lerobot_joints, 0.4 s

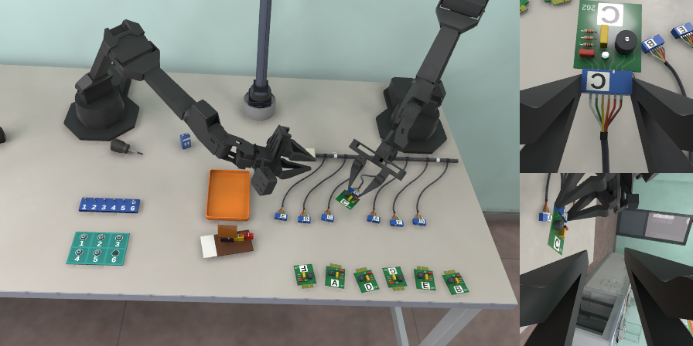R joints 48 36 71 82 43 -13, 392 103 192, -5 95 -30, -14 29 95, 24. L joints 32 -6 141 110 9 70, 375 239 85, 55 -51 -66, -62 -78 9, 31. Camera 1088 -57 967, -65 5 -76, 0 100 6
{"right_j1.pos": 47.8, "right_j2.pos": 35.6, "right_j3.pos": 71.0, "right_j4.pos": 82.3, "right_j5.pos": 43.3, "right_j6.pos": -13.4, "right_grip.pos": 37, "left_j1.pos": 32.1, "left_j2.pos": -6.0, "left_j3.pos": 141.0, "left_j4.pos": 109.5, "left_j5.pos": 8.7, "left_j6.pos": 69.7, "left_grip.pos": 48}

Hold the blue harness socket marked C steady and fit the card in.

{"right_j1.pos": 46.8, "right_j2.pos": 32.0, "right_j3.pos": 74.2, "right_j4.pos": 81.5, "right_j5.pos": 44.7, "right_j6.pos": -12.9, "right_grip.pos": 37, "left_j1.pos": 44.9, "left_j2.pos": 1.3, "left_j3.pos": 133.2, "left_j4.pos": 119.4, "left_j5.pos": -19.8, "left_j6.pos": 86.1, "left_grip.pos": 41}
